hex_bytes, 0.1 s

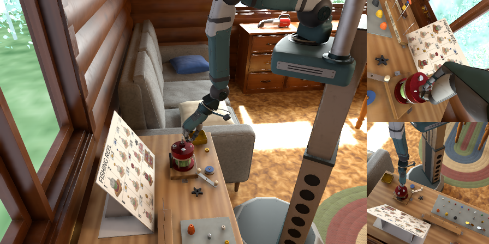R 20 677 922, -11 98 19, -87 0 -50, 3, tips 16 33 124, 16 58 126, 6 45 63. Base. Camera 839, -1 54 84, 100 1 0

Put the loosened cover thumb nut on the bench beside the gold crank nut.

7E37F9782800800800FFF800800800800800800800800800800800800
